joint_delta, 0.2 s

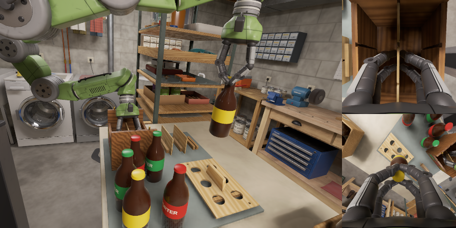R joints -7 75 27 13 118 150 -23, 693 -118 373, 0 0 -100, -86 52 0, 0, tips 20 -4 146, 18 7 146, -18 5 145, -18 -7 145. L joints -2 -34 55 88 67 -123 64, 415 85 67, 12 -40 -91, -97 -23 -3, 2, tips 19 7 147, 18 -10 147, -18 -9 146, -18 9 146. Torso joints 828. Base. Camera 463 -568 431, 16 93 -34, 99 -13 11

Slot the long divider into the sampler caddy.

R500498507497498503498500t498516492i500479489m500481489r500519490 L500489530500519470526503t500501499i500498499m500498499r500502499 B500500500
